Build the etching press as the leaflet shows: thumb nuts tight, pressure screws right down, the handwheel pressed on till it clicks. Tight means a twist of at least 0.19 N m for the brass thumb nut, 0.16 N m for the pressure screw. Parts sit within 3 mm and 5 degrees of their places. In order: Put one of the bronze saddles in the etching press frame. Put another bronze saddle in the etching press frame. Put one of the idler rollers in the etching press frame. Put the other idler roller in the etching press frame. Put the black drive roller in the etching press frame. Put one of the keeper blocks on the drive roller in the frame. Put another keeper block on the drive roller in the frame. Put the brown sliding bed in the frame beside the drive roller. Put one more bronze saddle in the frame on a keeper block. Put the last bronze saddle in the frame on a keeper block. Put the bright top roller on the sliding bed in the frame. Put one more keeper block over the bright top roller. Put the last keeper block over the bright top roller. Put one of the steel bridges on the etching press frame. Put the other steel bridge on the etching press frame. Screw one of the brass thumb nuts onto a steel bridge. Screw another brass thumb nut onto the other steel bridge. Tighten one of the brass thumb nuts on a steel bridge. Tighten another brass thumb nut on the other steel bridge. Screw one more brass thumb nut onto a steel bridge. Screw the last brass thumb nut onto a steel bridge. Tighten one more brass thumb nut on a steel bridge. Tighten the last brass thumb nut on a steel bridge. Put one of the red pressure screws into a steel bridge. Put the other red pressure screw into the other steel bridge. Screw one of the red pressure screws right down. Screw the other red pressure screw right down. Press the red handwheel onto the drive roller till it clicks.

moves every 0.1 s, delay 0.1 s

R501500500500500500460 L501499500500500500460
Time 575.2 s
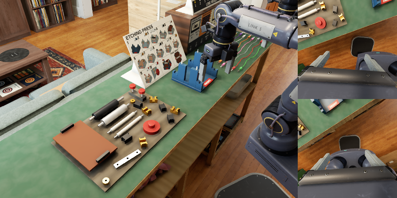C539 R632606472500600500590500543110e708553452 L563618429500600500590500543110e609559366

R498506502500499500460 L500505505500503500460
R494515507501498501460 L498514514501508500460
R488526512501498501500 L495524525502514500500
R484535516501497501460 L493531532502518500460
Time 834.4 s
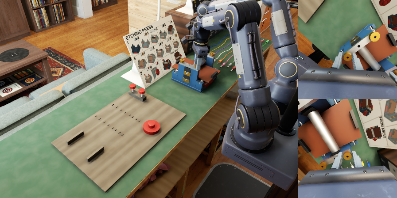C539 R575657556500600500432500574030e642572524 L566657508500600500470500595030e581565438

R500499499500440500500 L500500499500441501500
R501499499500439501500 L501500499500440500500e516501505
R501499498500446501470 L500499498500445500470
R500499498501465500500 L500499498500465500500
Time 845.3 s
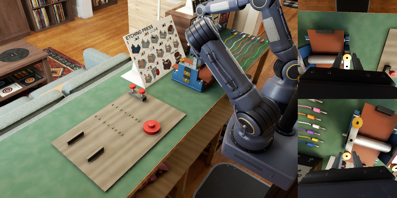C539 R575658555500600499474500403030e623567502 L566658508500600500435500424030e548579434

R501499499500443500500 L501499499500443500500
R501499499500440500500 L501499499500440500500
R501499499500440500500 L501499499500439500500
R501499499500440500500 L501499499500440500500
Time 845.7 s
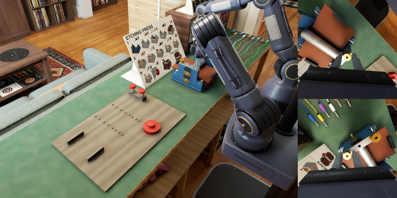C539 R575658556500600500554499416030e628567507 L566657508500600500514500401030e554575434

R500499499500440500500 L500499499500440500500
R500499499500440501500 L500499499500440500500
R501499499500441501500 L501500499500441500500
R501499499500441500500 L501500499500441500500
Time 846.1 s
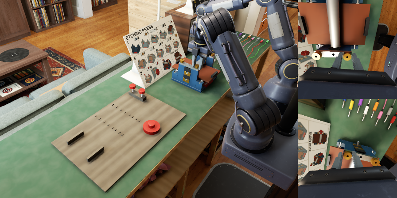C539 R575658556500600500599500488030e633568512 L565658508500600500585500448030e561571435

R500499499500440500500 L500499499500441500500
R500500499500439500500 L500499499500440500500
R501500499500441500500 L500499499500441500500
R501499499500441500500 L500499499500441500500
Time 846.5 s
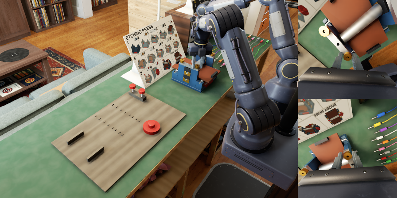C539 R575658556500600500572500569030e637569517 L566658508500600500595500532030e568568436

R500499499500440500500 L500499499500440500500e513497503
R500499499500441500500 L501499499500441500500
R500499498500440500500 L501500499500440500500
R500499498500441500500 L501500499500441500500
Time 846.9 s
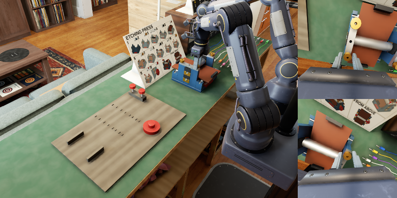C539 R575657556500600500492500600030e640571521 L566658508500600500535500594030e575567437

R501499499500441500500 L500499498500440500500
R500500499500440501500 L500499498500440501500
R500500499500440501500 L500499499500440501500
R500499498500440500500 L500500499500440500500
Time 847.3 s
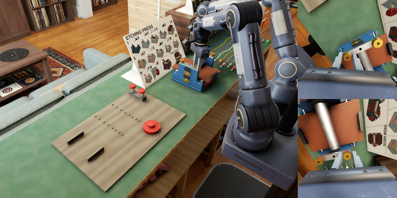C539 R575658556500600499418500557030e643573525 L566658508500600500450500587030e583566439

R500499499501440500500 L500500499500440500500
R500499499501443500470 L500499498500444500470
R501499499500465500500 L501499498500466500500
L500499498500488500500
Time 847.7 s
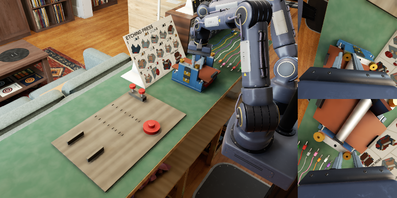C539 R575658556500600500402500478030e645576528 L566657508500600500402500522030e590566441

hold
R500499498500500500500 L500499499
hold
R500499498500504501500 L500499499501504500500
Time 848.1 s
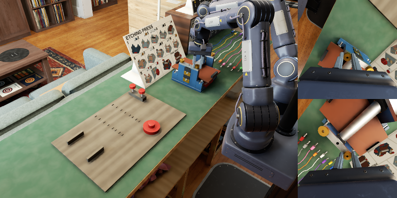C539 R575658556500600500403500474024e645576528 L566658508500600499402500518023e590566441

R500499498500523500500 L500499499501523500500
R500499498500544500500 L500499499500544500500
R500499498500554500500 L500499499500554500500
R500499498500556500500 L500499499500556500500
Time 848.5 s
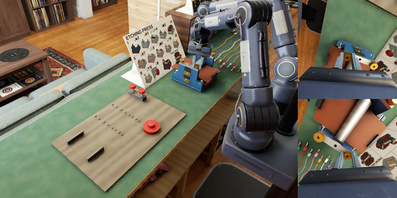C539 R575658556500600500402500518024e643574526 L566658508500600500418500558023e585566440

R500499498500556500500 L500500499501556500500
R500499498500557500500 L501500499500556499500
R500499498500557500500 L501500499500556500500
R500499498500557500500 L501500498500557500500
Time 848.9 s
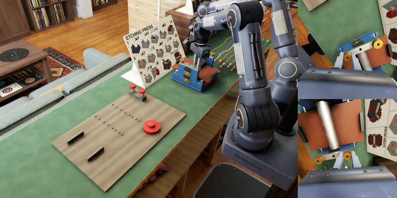C539 R575658556500600500447500585024e641571522 L566658508500600500487500599023e577566438

R499499498500557500500e493498494 L501500498500557499500
R499499498500556500500 L501500498500557499500
R500499498500555500500 L501500498500556499500
R500499499500557500500 L501500498500557500500
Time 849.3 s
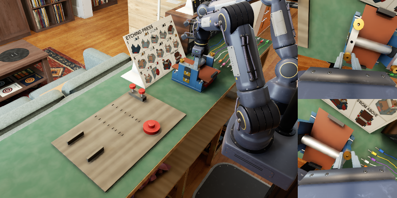C539 R575658556500600500527500596024e638570518 L566658508500600500566500575023e570568436

R500499499500556500500 L501500498500555500500
R500499499500557500500 L500500498500557500500
R500499499500556500500 L500500498499556500500
R500499499500557500500 L500500498499556500500
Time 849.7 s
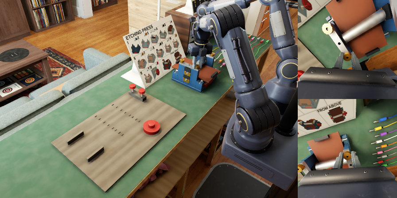C539 R575658556500600500589500545024e635568514 L566658508500600500600500503023e564570435

R500499499500556500500 L500500498500556500500
R500499499500556500500 L500500498500556500500
R500499499500556500500 L500500498500556500500
R500499499500556500500 L500500498500556500500
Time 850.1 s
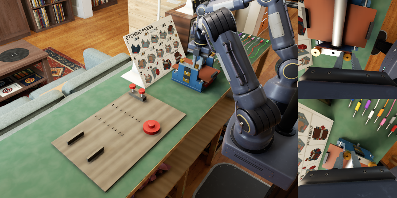C539 R575658556500600500593500464024e631568510 L566658508500600500570500428023e557573434

R500499499500557500500 L500500498500557500500e482512500
R500499499500552500500 L500500498500553500500
R500499499500533500500 L501500498500534500500
R500499499500513500500 L501500498500514500500
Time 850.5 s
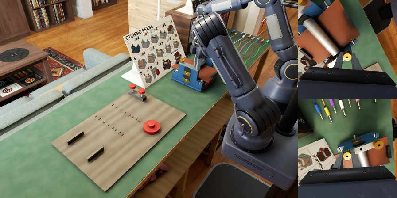C539 R575658556500600500541500409024e627567506 L565658508500600500499500400023e552577434

hold
L501500498
R501499499500501500500 L501500498499500500500
R501499499500511500500 L501500498499510500500
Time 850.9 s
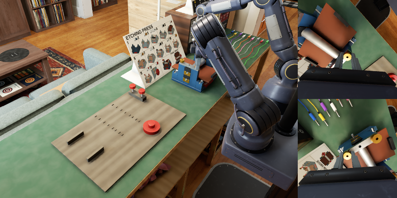C539 R575658556500600500537500407023e627567506 L565658508500600500493500400022e551577434

R501499499500520500500 L501500498500519500500
R500499498500516500500 L501500498500516500500
hold
hold
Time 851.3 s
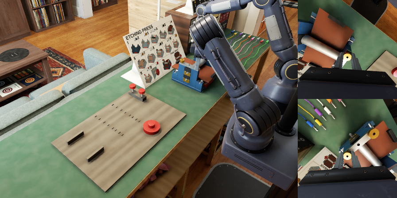C539 R575658556500600500518500402022e626567505 L565658508500600500475500403022e550578434

R501499499500513500500
R501499499500522500500
R501499498500517500500
hold
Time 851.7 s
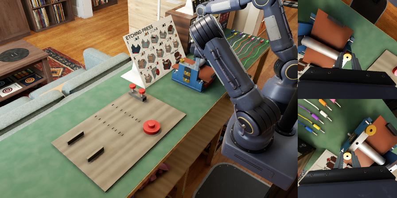C539 R575658556500600500500500400023e625567503 L565658508500600500475500403022e550578434

hold
R501499498500502500515 L501500498500501500515
R501499498500502500509 L501500498500501500509
hold
hold
